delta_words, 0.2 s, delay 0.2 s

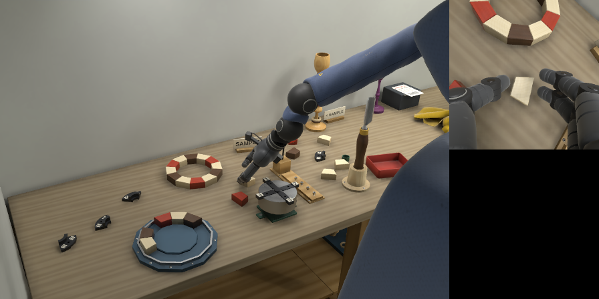R 66 850 1346, -45 81 38, 42 -18 89, 43, tips 0 -33 176, 15 32 178, -15 32 178. Base. Camera 1717, 0 49 87, 100 0 0

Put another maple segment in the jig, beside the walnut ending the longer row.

R down 13 tipaway 0 close 8t500506500i500495500m500495500 B500500500
